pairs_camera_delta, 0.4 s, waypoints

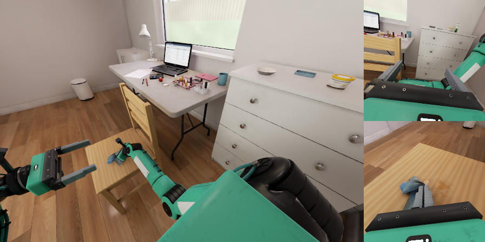R -441 223 834, -78 27 57, 24 -71 66, 2. L -300 108 389, 79 -32 53, 61 50 -61, 110. Camera 1178, 0 -79 -62

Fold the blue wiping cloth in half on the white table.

R: position x=+2 y=-2 z=+25 rotation rx=-8.7 ry=+5.2 rz=+5.2 grip=-2 | L: rotation rx=+0.0 ry=+0.0 rz=+0.1
